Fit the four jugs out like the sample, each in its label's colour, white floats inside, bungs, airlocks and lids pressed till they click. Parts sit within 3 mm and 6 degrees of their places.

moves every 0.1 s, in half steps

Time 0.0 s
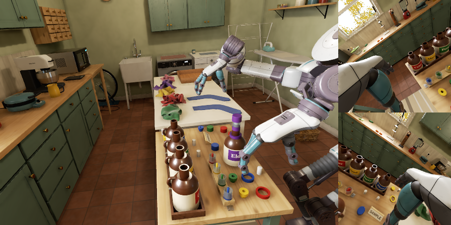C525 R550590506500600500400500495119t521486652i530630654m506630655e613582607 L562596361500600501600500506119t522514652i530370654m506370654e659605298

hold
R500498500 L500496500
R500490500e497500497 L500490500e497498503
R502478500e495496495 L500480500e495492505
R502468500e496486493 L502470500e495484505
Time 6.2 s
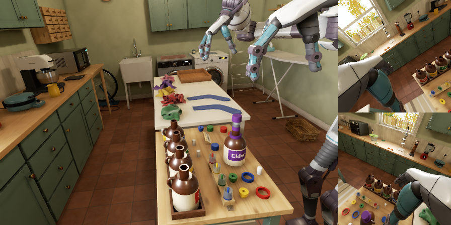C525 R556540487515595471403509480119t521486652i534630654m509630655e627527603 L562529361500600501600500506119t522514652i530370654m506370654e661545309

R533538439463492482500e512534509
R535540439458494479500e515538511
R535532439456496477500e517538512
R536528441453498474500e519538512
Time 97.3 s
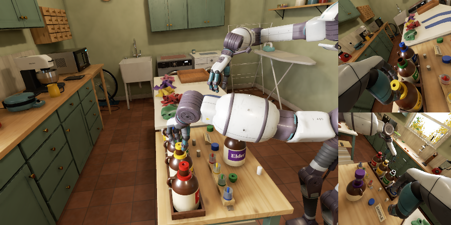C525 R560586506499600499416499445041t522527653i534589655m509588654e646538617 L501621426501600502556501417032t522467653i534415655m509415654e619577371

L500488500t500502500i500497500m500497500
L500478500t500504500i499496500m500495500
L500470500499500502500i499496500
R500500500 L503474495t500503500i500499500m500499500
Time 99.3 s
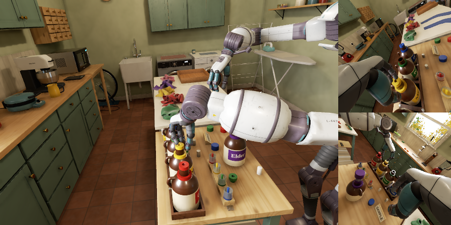C525 R560586506499600499416498445041t522527653i534589655m509588654e646537617 L505615420500600501556501417041t521472653i534411655m509411655e622576363

hold
Li500501499
hold
L498504500
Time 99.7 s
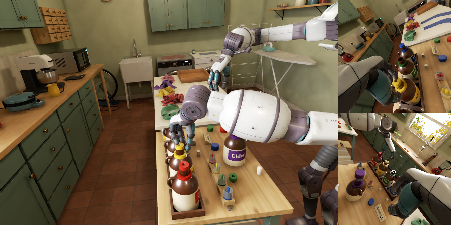C525 R560586506499600499416499445041t522527653i534589655m509588654e646537617 L505615420500600501556500417039t521472653i534412654m509412654e622576364

hold
hold
L500502500
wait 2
L510490500500502500500t500504500i500496500m500496500
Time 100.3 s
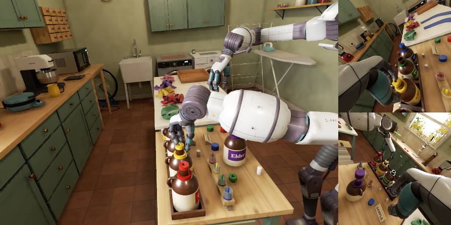C525 R560586506499600499416499445041t522527653i534589655m509588654e646537617 L504615420500600500556500417039t521472653i534412654m509412654e622576364

L527478502500506500500t500507500i500493500m500493500
L558484503500510500500t500506500m500494500
L585502503500514500500
L601526503500520500500
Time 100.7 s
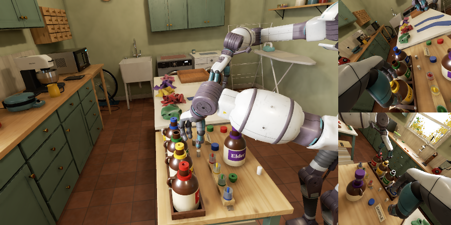C525 R560586506499600499416499445041t522527653i534589655m509588654e646537617 L517613421499600500549500413052t521478653i534405654m509405655e627579357

L606536504500524498500e560536447
L604550505501524498500e559536454
L600560506501526498500e558536460
L595570505501526498500
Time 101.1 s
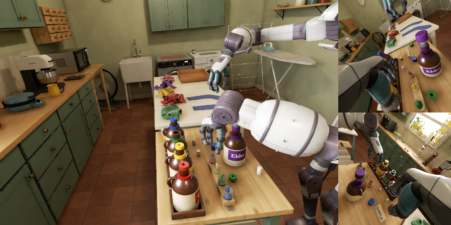C525 R560586506499600499416499445041t522527653i534589655m509588654e646538617 L537623422499600500533500406052t521478653i534405654m509405655e640587347

L590576506500526498500
L581584504500526498500
L573590504501526498500
L558596503501522498500
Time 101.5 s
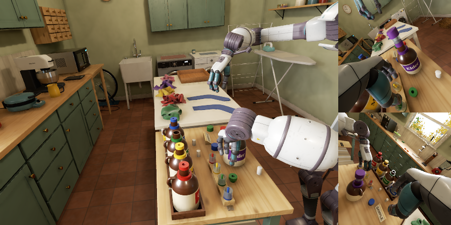C525 R560586506499600499416498445041t522527653i534589655m509588654e646538617 L553640422499600500516500401052t521478653i534405654m509405655e650594343

L544596504500520498500
L527582502500514498500
L515560501500510498500
L506536499
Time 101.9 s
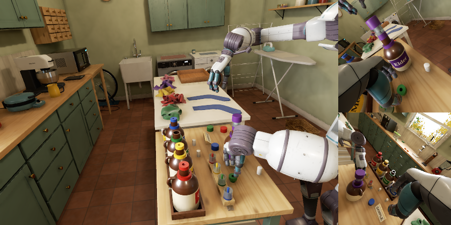C525 R560586506499600499416499445041t522527653i534589655m509588654e646538617 L559655423500600500507500400052t521478653i534405654m509405655e655599344

L502518500500502500500
L500508500
hold
hold
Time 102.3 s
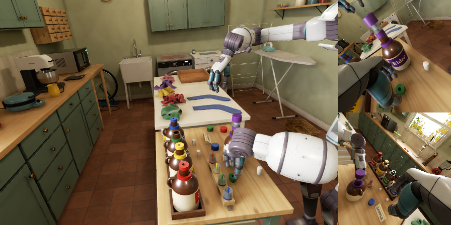C525 R560586506499600499416499445041t522527653i534589655m509588654e646538617 L559657423500600500507500400052t521478653i534405654m509405655e655600345

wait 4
L502498500
hold
hold
hold
L500518498t500494500i500503500m500504500
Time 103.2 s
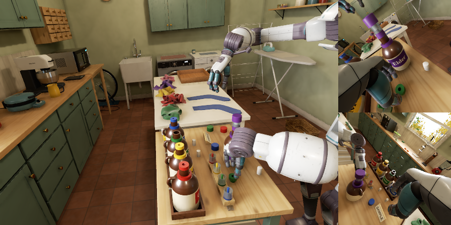C525 R560586506499600499416499445041t522527653i534589655m509588654e646538617 L559656423500600500507500400052t521478653i534405654m509405655e655600345

L500536498t500493500i500504500m500505500
L501546498t500493500i500504500m500505500
L500538500t500495500i500504500m500505500
L500526500t500496500i500504500m500505500
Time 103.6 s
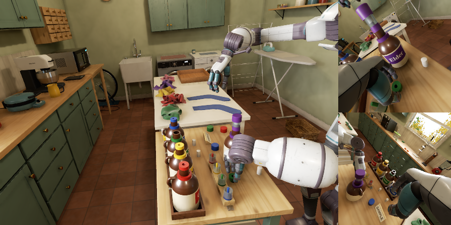C525 R560586506499600499416499445041t522527653i534589655m509588654e646538617 L559665422500600500507500400039t521470653i534410654m509412655e656603347

L500516502t500496500i500504500m500505500
Lt500496500i500504500m500505500
Lt500496500i500504500m500505500
Lt500496500i500504501m500505500
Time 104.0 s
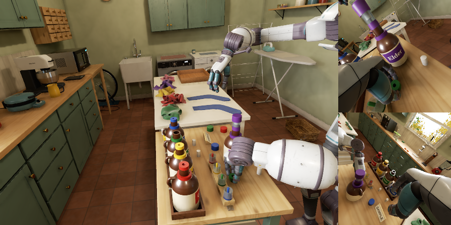C525 R560586506499600499416499445041t522527653i534589655m509588654e646538617 L559666422500600500507500400031t522467654i534414654m509416655e656603347

Lt500501500i500504501m500500499
Lt500494499i499501500m500502499
L500502500t501485496i499504498m500506497
Lt502478494i499507497m500510497
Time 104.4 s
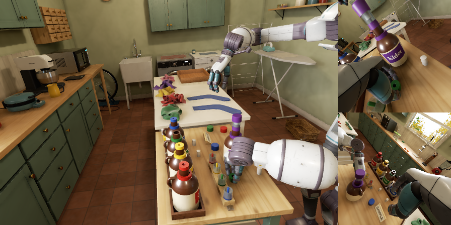C525 R560586506499600499416499445041t522527653i534589655m509588654e646538617 L559666422500600500507500400029t521466654i534416655m509417654e656603347

Lt501483495i499507498m500508497
Li499508498m500509497
hold
hold
L500478500
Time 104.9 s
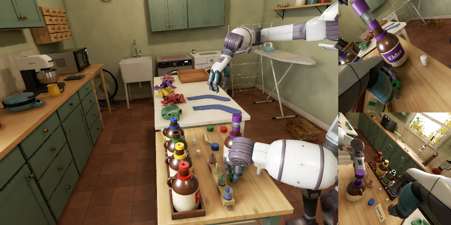C525 R560586506499600499416499445041t522527653i534589655m509588654e646538617 L559666422500600500507500400028t522465653i534416654m509417654e656603347

L498452500500498500500
L491418504502496501500t501483496m499510497
L484402510502492501500e483470481
L473394515502490501500t501484496m499509497
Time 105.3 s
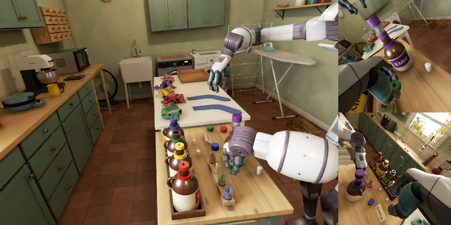C525 R560586506499600499416499445041t522527653i534589655m509588654e646538617 L557652423499600501510501400028t522465653i534416654m509418654e655599344

L462398521502490501500
L451406528505488503500
L442412534505488503500
L432420536503488503500
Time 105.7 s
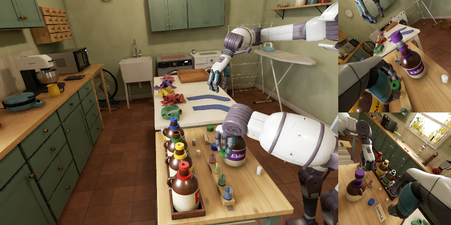C525 R560586506499600499416499445041t522527653i534589655m509588654e646538617 L546630430497600504518504402028t522465653i534416654m508418654e643592349

L425426542503488505500
L422436545503486505500
L419442547503486505500t501482495i499509498m500510497
L413450549503486505500t501480494i499510497m500511496
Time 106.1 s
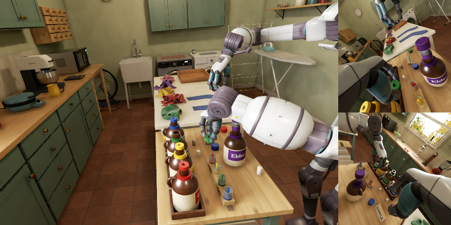C525 R560586506499600499416499445041t522527653i534589655m509588654e646538617 L530617439494600505527507404027t522465653i534416654m508418654e631587359

L409456550503486505500t501477493i498511497m500512496
L409466552503488505500
L408474554501488506500
L408488554501490506500
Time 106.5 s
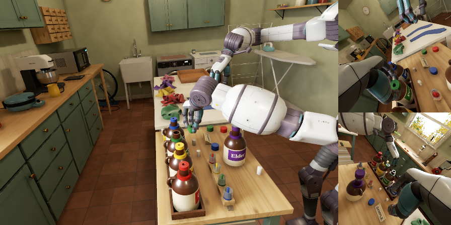C525 R560586506499600499416499445041t522527653i534589655m509588654e646538617 L514611448491599507534509406027t522465653i534416654m509418654e622582371

L413500549501490506500
L432512536501492506500
L456520524
L480520511
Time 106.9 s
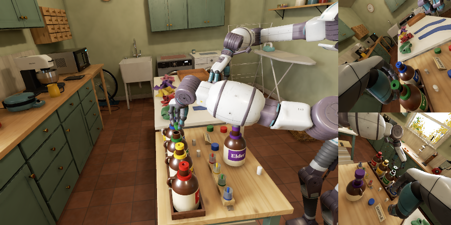C525 R560586506499600499416499445041t522527653i534589655m509588654e646538617 L500613457489599507539511408027t522465653i534416654m509418654e614577384

L492514502
L500508498500498502500t501480494i499509498m500510496
L500504500500498502500t500484496i499507499m500508498
L500502500
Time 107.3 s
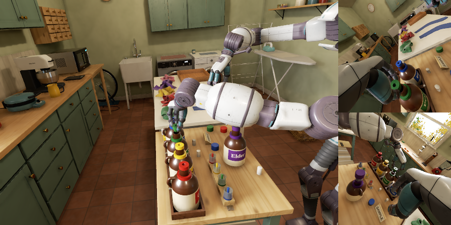C525 R560586506499600499416499445041t522527653i534589655m509588654e646538617 L499615457488599507539511409027t522465653i534416654m509418655e614578385

Lm500509497
hold
hold
hold
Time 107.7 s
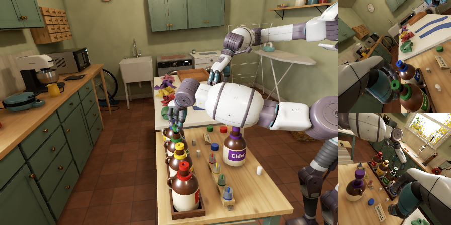C525 R560586506499600499416499445041t522527653i534589655m509588654e646538617 L499615457488599507539511409028t521465653i534416655m509418655e615578385

L502510501503500503500
L503518503504500509500e515518486
L504522501i499508498
L502512500
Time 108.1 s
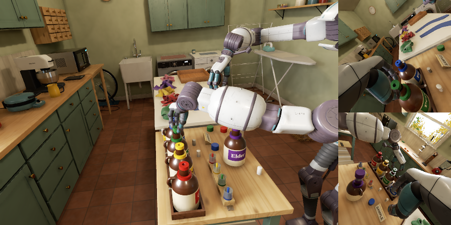C525 R560586506499600499416499445041t522527653i534589655m509588654e646538617 L499618457484598509539515409028t521465653i534416655m509418655e617580383

L500506500503500505500
L500508502506500509500
L502506500507500511500
L503502497506500509500
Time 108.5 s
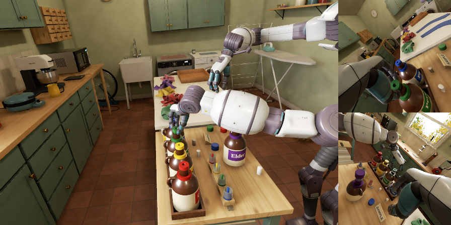C525 R560586506499600499416499445041t522527653i534589655m509588654e646538617 L499619457479597512538519410028t521465653i534416654m509418655e619584382

L505500497
L505504497
L504504499497500497500
L498504500494500491500
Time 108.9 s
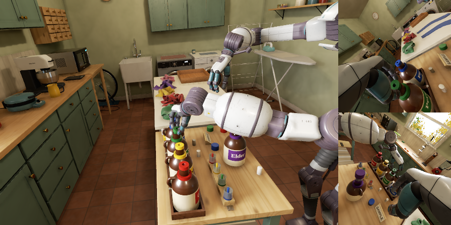C525 R560586506499600499416499445041t522527653i534589655m509588654e646538617 L500619457477597513538521410028t521465653i534416655m509418655e620585380

L493504504490500484500t502482495i498508498m499510497
L489504507489500478500t502480494i498510497m499511496
L491500506490500484500t503479494m500512496
Lt502477493i499511497
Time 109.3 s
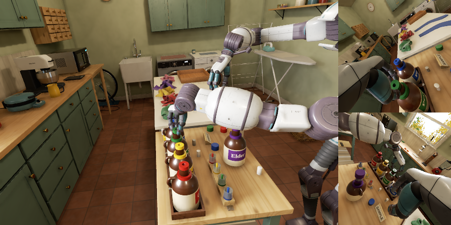C525 R560586506499600499416499445041t522527653i534589655m509588654e646538617 L499620458489599506540510409027t521465653i534417654m508418655e614578386

Lt502480494i499509497m500510496
Lt501484496i499507498m500508497
hold
L500500500
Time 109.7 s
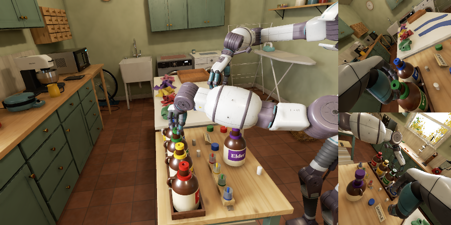C525 R560586506499600499416499445041t522527653i534589655m509588654e646538617 L499620457489599506540510409027t522465653i534416654m509418655e614578387

hold
hold
L500500502
hold
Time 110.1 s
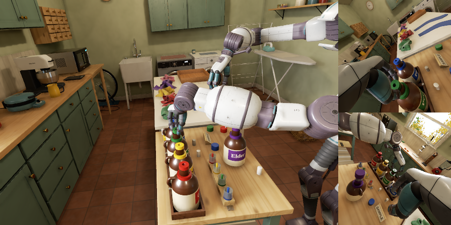C525 R560586506499600499416499445041t522527653i534589655m509588654e646538617 L499620458489599506540509409027t522465653i534416654m509418655e614578387

hold
L496504501496500493500t500492498i499504499m500504498
L493506504493500487500t501500500i500501500m500501500
L495504503493500489500t500501500i500499500m500499500
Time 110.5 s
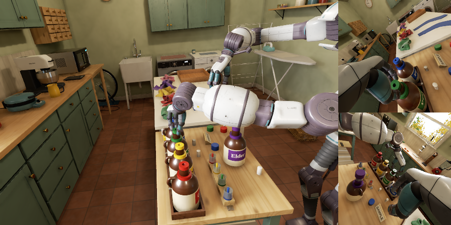C525 R560586506499600499416499445041t522527653i534589655m509588654e646538617 L498620458493600504540506409029t522466653i534416654m509417654e612575390

L499504502
Lt499500500i500498500m500499500
Lm500499500
L500490498t500504500i500495500m500495500
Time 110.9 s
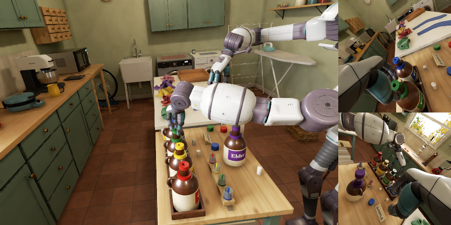C525 R560586506499600499416499445041t522527653i534589655m509588654e646538617 L498621458495600502540504408032t521468654i534414654m509416655e611574391

L500480500i500496500m500494500
L500472498499500494500m500496500
L501474496496500491500t500502500m500499500
L506484482496500493500i499501500
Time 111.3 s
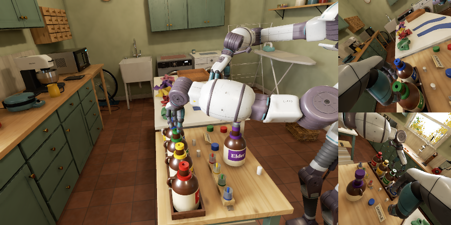C525 R560586506499600499416499445041t522527653i534589655m509588654e646538617 L498616457499600501540501408040t521472653i534410654m509411655e610571391

L514496470
L515508466
L511512475
L503518487
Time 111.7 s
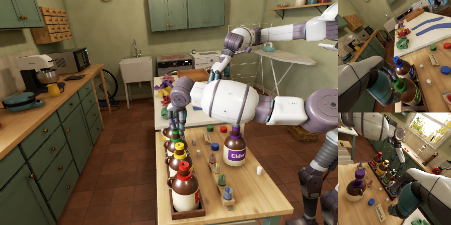C525 R560586506499600499416499445041t522527653i534589655m509588654e646538617 L501617452499600500540500408040t521472654i533411654m509411655e612573387

L501528498
L500534502
L500540500
L501540498i501498502
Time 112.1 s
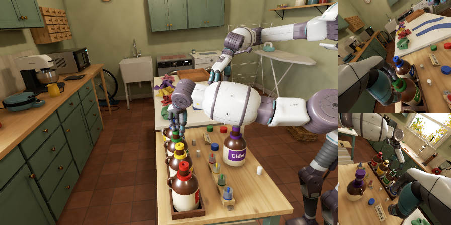C525 R561586506499600499416498445041t522527653i534589655m509588654e646537617 L501618452498600502541503409038t521472654i533414653m509414653e612573387

L501534496m500497501
L501510496i502497503
L501488498493502496500i502496502m501496502
L500484500m500498501
